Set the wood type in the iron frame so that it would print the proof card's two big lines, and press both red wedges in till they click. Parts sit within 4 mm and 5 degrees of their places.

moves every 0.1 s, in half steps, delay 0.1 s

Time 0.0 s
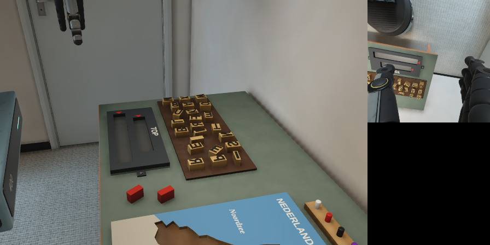C530 R415560503500600500464500593152t500408676i530590678m500590678r470590678e414433402

hold
Ri500503499r500503499
Ri500513494r500513494
Ri500520490r500520490
Ri500527483r500527483
Ri500521485r500521485
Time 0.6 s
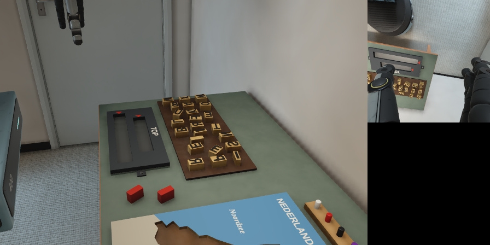C530 R415560503500600500464500593152t500408676i530606671m500590678r470606671e414433402

Ri500513489r500513489
Ri500507494r500507494
hold
hold
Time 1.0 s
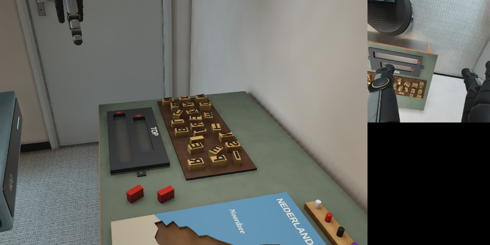C530 R415560503500600500464500593152t500407676i530625657m500590678r470624657e414433402

R507504496t500504500m500497500
R519510490t500507500m500493500
R532516483t500510500m500490500
R542522480500496500500t500510499m500490499
R543524479500494500500t500509499m500490499
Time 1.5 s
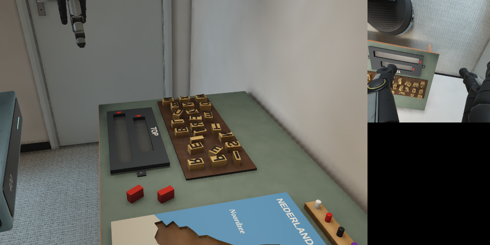C530 R417562502500600500464500593148t500413676i530625657m500584679r470625657e415433402

R546524479500490500500t500508500m500490500
R545524477500486500500t500507500m500490500
R546524479500482500500t500506500m500489500
R545524477500478500500t500507500m500489500
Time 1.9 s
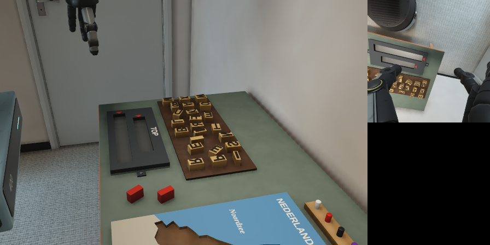C530 R427567497500600500458500591121t500425676i530625657m500570678r470625657e419433401

R545524477500476500500t500507500m500489500
R548524478503476501500t500508499m500489500
R548524478503476501500t500509499m500489500
R545524477500476500500t500509500m500489500
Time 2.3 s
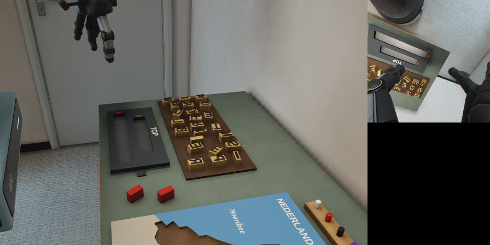C530 R437572493499600501443499582099t500433676i530625657m500556678r470625657e424434400

R543524479500476500500t500509500m500489500
R545524477500476500500t500509500m500488500
R547526476500478500500t500509500m500488500
R545524477500478500500t500509500m500490500
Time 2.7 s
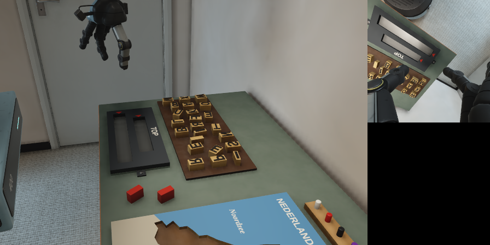C530 R446577489499600501430498571076t500443676i530625657m500542678r470625657e430435400

R546524479500476500500t500510500m500495500
R546524479501476502500t500511500m500497500
R545524477501476502500t500512500
R545524477500476500500t500512500
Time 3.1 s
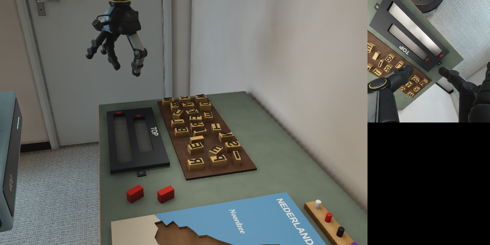C530 R456583484498600501419498558056t500454676i530625657m500533678r470625657e436437399

R546524479502476499500t500505499i500498502m500490498r500498502
R546524479502476499500t500517495i500494505m500470490r500494505
R545526477500476500500t500502500i500501500m500502500r500501500
R545526477500476500500t500500501i500502498r500502498
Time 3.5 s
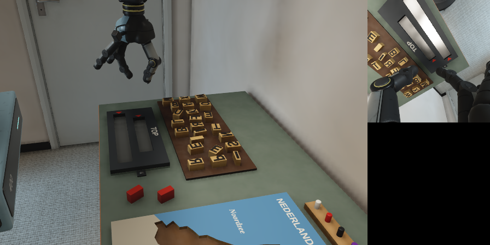C530 R466588480498600501410497543032t500465675i530623659m500521675r470623659e443439398

R546524479501478502500
R546524479501478502500
R546524479500476500500
R546524479500476500500
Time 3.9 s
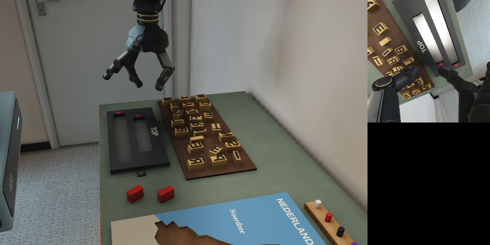C530 R475593475496600501404496527042t500466676i530625657m500532678r470625657e451442397

R545524477500476500500
R547524476500476500500
R545524477500476500500
R543526479500476500500
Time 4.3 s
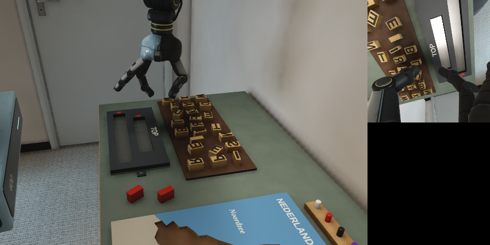C530 R485598471496600500401496510042t500466676i530625657m500532678r470625657e459446395

R543526479500476500500
R542530480501478502500e534522497
R541532482501480502500e532524498
R537538483500484500500e534526501
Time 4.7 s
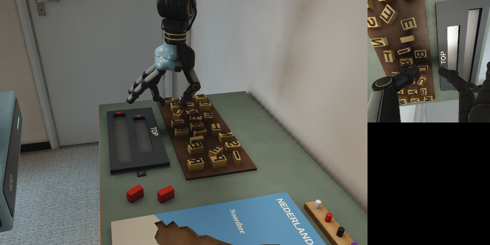C530 R494604467495600500400495493042t500466676i530625657m500532678r470625657e467450394

R529544486499488498500
R518546491500492500500
R508544497
R503532498
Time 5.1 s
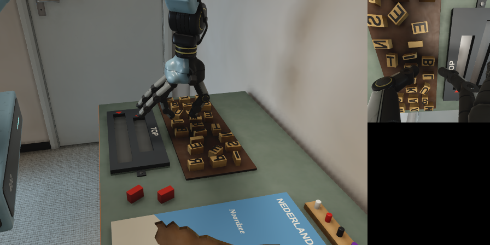C530 R500612464495600499402495483043t500466676i530625657m500532678r470625657e474456395

hold
hold
hold
R500502500
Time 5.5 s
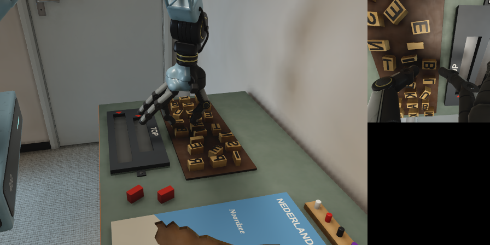C530 R500617464495600499402495483043t500466676i530625657m500532678r470625657e476458396

R496510501501500497500
R494516502501498497500
R494516502
R500514500
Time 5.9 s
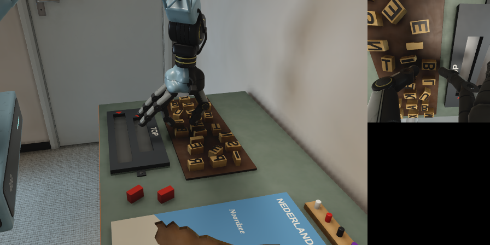C530 R499618464496600500402496482043t500466676i530625657m500532678r470625657e476459397

R501516497
R499520498
R498522501
R500520500
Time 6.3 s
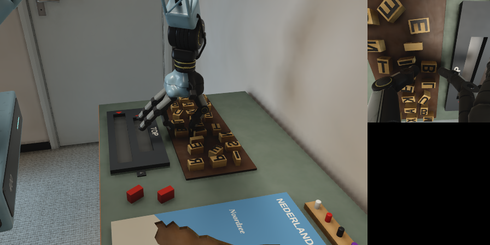C530 R499622464496600500402496482043t500466676i530625657m500532678r470625657e477461399

hold
hold
R500500500
hold
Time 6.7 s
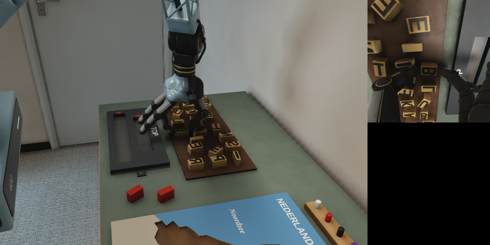C530 R499624464496600500402496482043t500466676i530625657m500532678r470625657e478462400

R500500500
Rt500501500m500499500
Rt500504500m500496500
hold
Rt500500501m500500501
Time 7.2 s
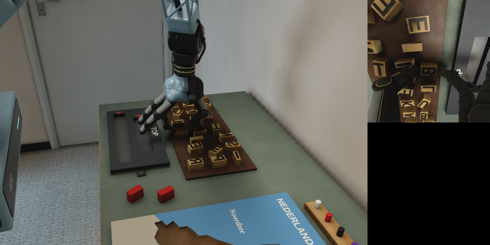C530 R499625464496600500402496482040t500467676i530625657m500531678r470625657e478462400

Rt500503499i500497503m500496499r500497503
Ri500494505m500495499r500494505
R500498500t500505499i500493506m500494499r500493506
R500486500i500492506r500492506
R499474498i500492506r500492506
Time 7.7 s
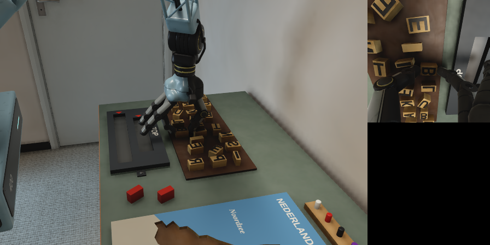C530 R499624464496600500402496482036t500469675i530620661m500529678r470620661e478462400

R497466495i500492506r500492506
R489466491i500492505m500494498r500492505
R473474477i500493504r500493504
R456482462
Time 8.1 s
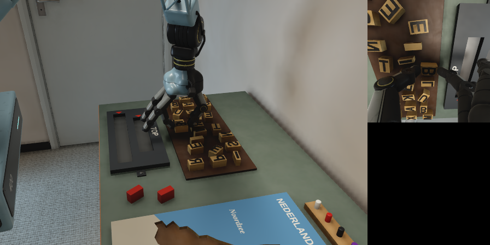C530 R498619463496600500402496482036t500470676i530610668m500529678r470610668e475458397

R440492446499498503500
R430498438499496506500
R424500433498496508500
R421500432498496508500
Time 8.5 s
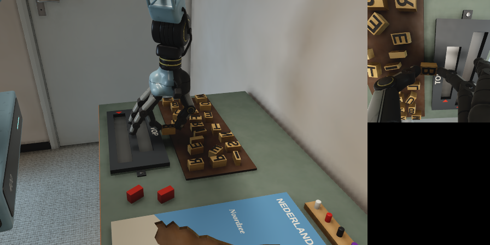C530 R487616453495600499402495481036t500469676i530606670m500529678r470606670e470451392

R421498432498496508500
R421500432498496508500e476476478
R429502439497498507500
R439504447497498507500
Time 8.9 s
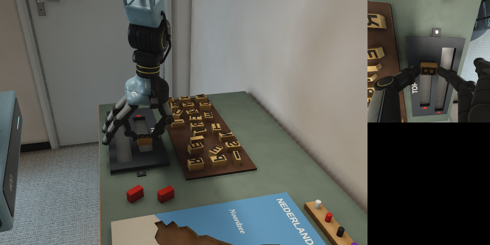C530 R471616439490600499403490478036t500469676i530606670m500529678r470606670e465446386

R455508460
R470512472
R485508488
R495504496
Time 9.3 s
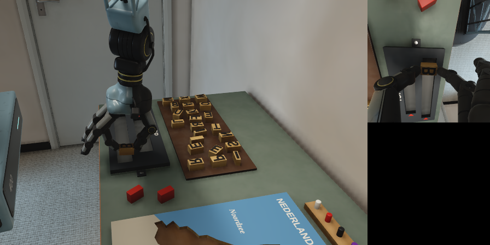C530 R461618430488599498403488477036t500469676i530606670m500529678r470606670e462444385

hold
hold
R498508501503500501500
R498518501506500501500
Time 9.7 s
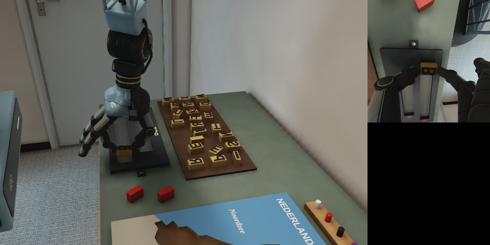C530 R460619430487599497403487477036t500469676i530606670m500529678r470606670e463444385

R499520498
R500516500
R503508501
R506504501502500499500
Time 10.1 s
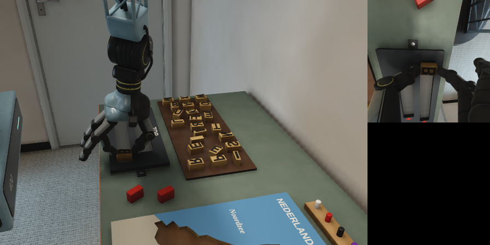C530 R460622430487599500404487477036t500469676i530606670m500529678r470606670e465446387

R504502499
R501502497
R501504497499500496500
R497504495501500490500
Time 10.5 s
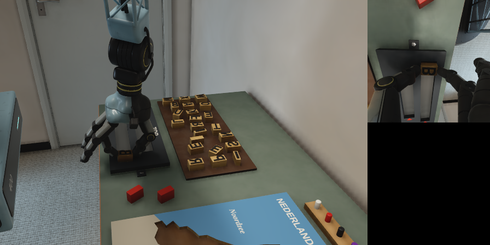C530 R461623430487599500403488477036t500470676i530606670m500529678r470606670e466447387

R497504495501500487500
R497504495503500486500
R497506495504500488500
R496506498502500489500
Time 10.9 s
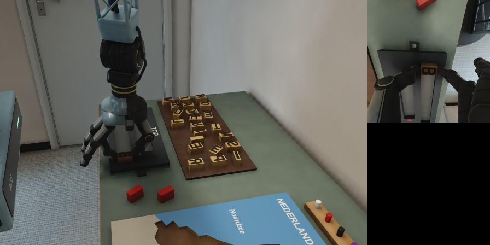C530 R461624429495600501403495477036t500470676i530606670m500529678r470606670e458444393

R497504499502500492500
hold
hold
R502502499
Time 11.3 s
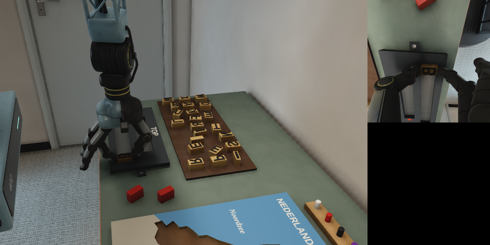C530 R460624429500600503403501477036t500470676i530606670m500529677r470606670e451443399

Rt500502499m500496499
Rt500501500m500499500
Rt500499500m500501500
hold
Rt500499500m500501500
Rt500498500m500501500
R500500500m500502500
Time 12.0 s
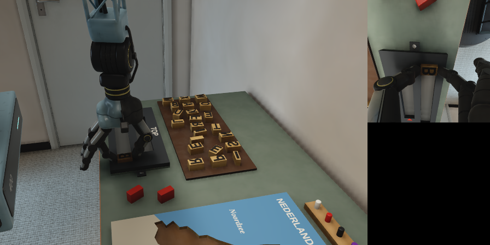C530 R460625429500600503403501477038t500469676i530606670m500530677r470606670e451443400

R500488500t500498500
R503476501
R507466507t500498500i500508495r500508495
R515466519i500512492r500512492
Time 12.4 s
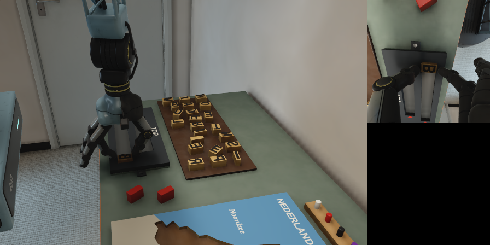C530 R460621429500600503403501477041t500467676i530606670m500532677r470606670e451442397

R529474541498502501500i500513491r500513491
R546486558i500510492r500510492
R560494576499504503500i500507494r500507494
R564498582i500505496m500500501r500505496
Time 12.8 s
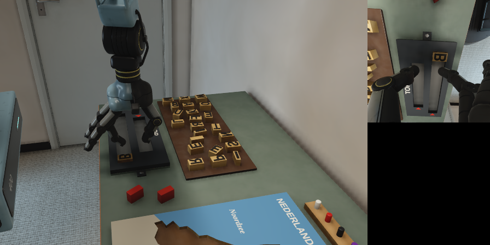C530 R467617438500600502402500478043t500466676i530621660m500532677r470621660e453441392

R566500586501504502500
R566500586500504500500
R566500586500504500500e532538534
R566500586500504500500
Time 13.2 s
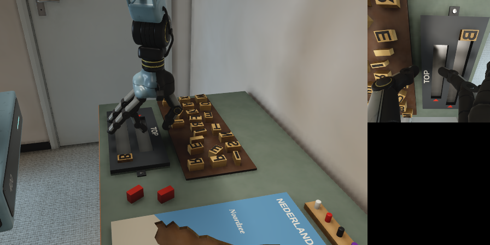C530 R481616456498600502402499481043t500466676i530625657m500532678r470625657e463448395

R566500586500506500500
R566500586500506500500
R565500584500504500500
R563500585500504500500
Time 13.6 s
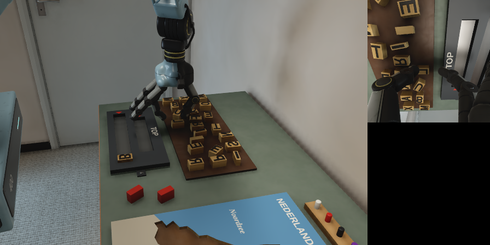C530 R494616474497600501401498485043t500466676i530625657m500532678r470625657e470457402

R566500586500504500500
R566500586500504500500
R566500586500504500500
R563500585500504500500
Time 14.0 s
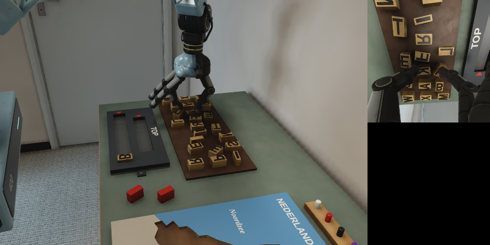C530 R508616492496600500401496487043t500466676i530624657m500532678r470624657e477468410

R559502578
R552504568502502499500
R540510550
R525514534
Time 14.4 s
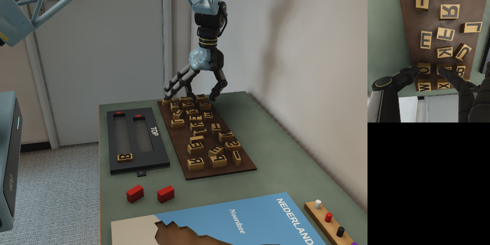C530 R519617507495600500401495489043t500466676i530624657m500532678r470624657e482482419

R511512517
hold
hold
hold
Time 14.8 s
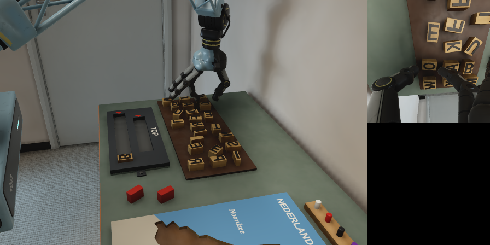C530 R521619510496600500401496489043t500466676i530624657m500532678r470624657e483487422

R499506498
R499514498500502500500
R499520498
R500520500
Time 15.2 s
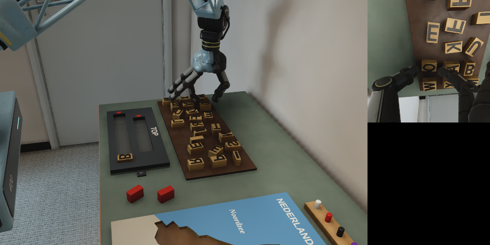C530 R521621510496600500401496490043t500466676i530624657m500532678r470624657e483487422

R500518500
R500516500
R499512498
hold
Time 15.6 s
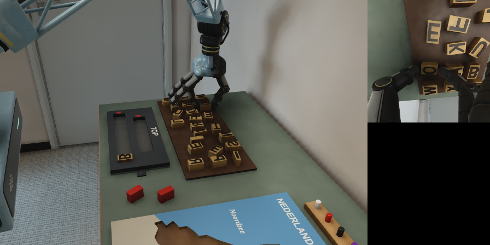C530 R521624510496600500401496490043t500466676i530624657m500532678r470624657e484489423

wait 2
Rm500499500
Rt500503500m500496500
Rt500501500m500497499
Rt500504499i500495504m500494498r500495504
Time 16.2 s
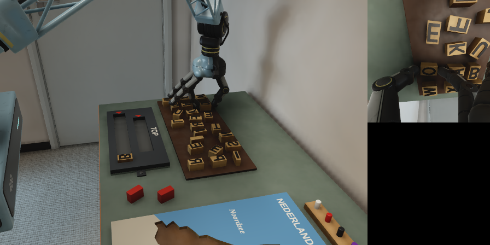C530 R521625510496600500401496490040t500467676i530624657m500530678r470624657e484490423

Rt500502500i500501500m500498500r500501500
Rt500501500i500501499m500498500r500501499
Rt500503499i500497503m500495499r500497503
R502490499i500493506r500493506
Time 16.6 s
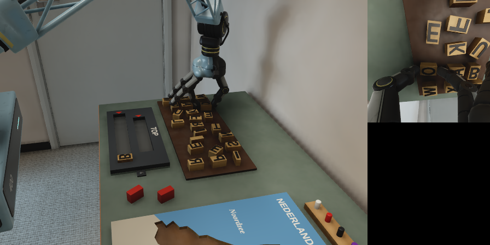C530 R521625510496600500401496490037t500468676i530624658m500529678r470624658e484490423

R502474499i500492506m500494499r500492506
R497464495t500503500i500492506r500492506
R490462488i500492506r500492506
R475470473i500492505r500492505e481454482
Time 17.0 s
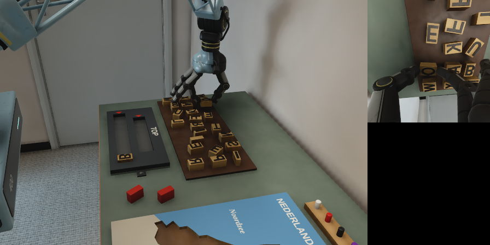C530 R521620509496600500401496490036t500468676i530614665m500527678r470614665e484487422

R458482451t500504499i500494504r500494504
R441492433499498503500
R432496418499496503500i500497501r500497502
R425498413499494506500
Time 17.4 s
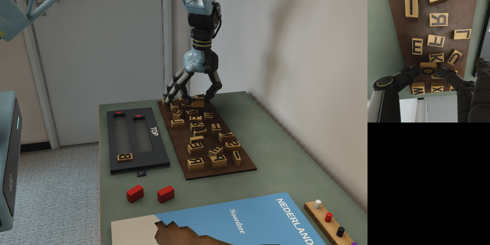C530 R511616499496600500401496489036t500468676i530607670m500527678r470607670e480476416

R424498411499494506500
R425500413499494506500
R425500413498494504500
R424500414498494504500
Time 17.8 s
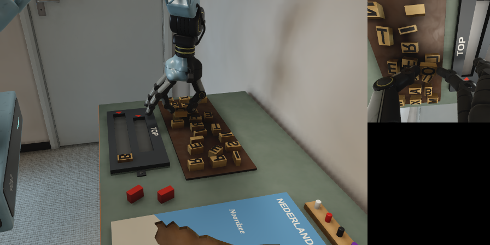C530 R496616480493600500401494485036t500468676i530605670m500528678r470605671e476464407

R425500413499494506500
R425500413497494507500
R425500413497494507500
R425500413497494507500e472464468
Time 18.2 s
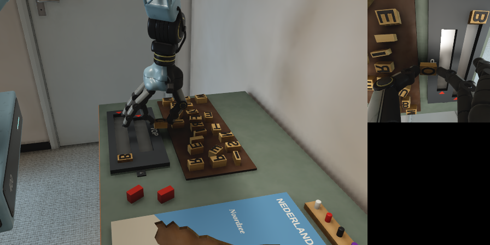C530 R481617462491600499402491481036t500468676i530605670m500528678r470605671e470455398

R425500413499496506500e470464469
R429500418498496504500
R432502423498496504500
R446506437
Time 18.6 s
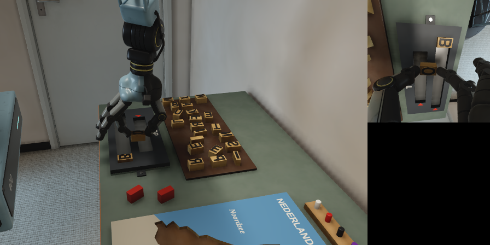C530 R466617445489599498403488478036t500468676i530605670m500528678r470605671e464447392

R461512456
R479512476
hold
hold
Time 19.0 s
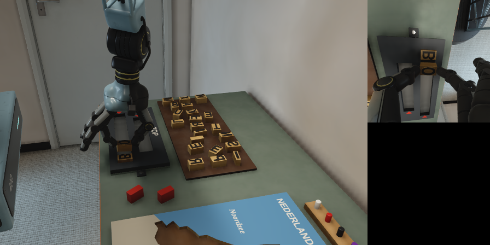C530 R459619436488599498403487477036t500468676i530605670m500528678r470605671e462445390

hold
R500502500
R497508499
R497516499498500501500
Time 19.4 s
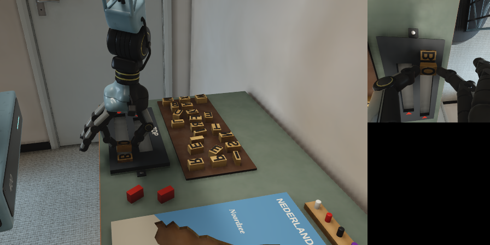C530 R459619436487599497403487477036t500468676i530605670m500528678r470605671e462445390

R497518499
R500514500
R503506501
R506502501
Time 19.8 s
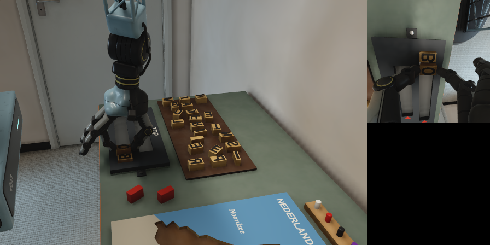C530 R458622436487599497404486477036t500468676i530605670m500528678r470605671e464447393

R504504499
R502506499
R498506497501500494500
R497504495503500491500
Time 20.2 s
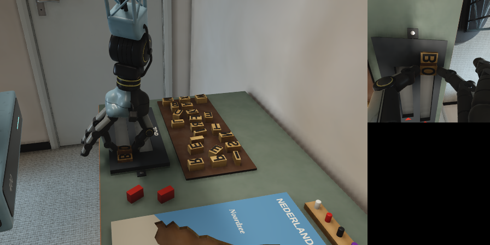C530 R459623436487599497404487477036t500468675i530605670m500528678r470605671e465448393

R496502493504500488500
R497504495503500486500
R497506495503500486500
R496508498501500487500
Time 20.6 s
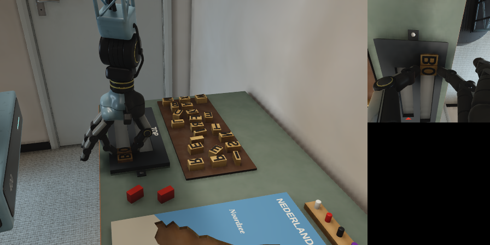C530 R459624435496600499403496477036t500469675i530605670m500528678r470605671e457446398

hold
hold
R500504500
hold
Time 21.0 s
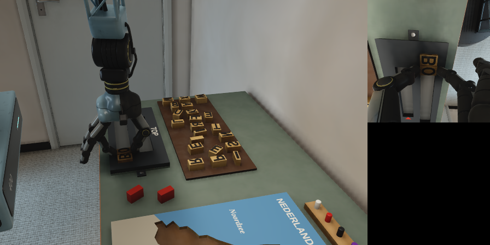C530 R458625435500600500403500477035t500469675i530605670m500528678r470605671e450444403

Rt500502500m500496499
Rt500501500m500499500
Rt500499500m500501500
R500504500500500500500
Rt500499500m500501500
Rt500498500m500502500
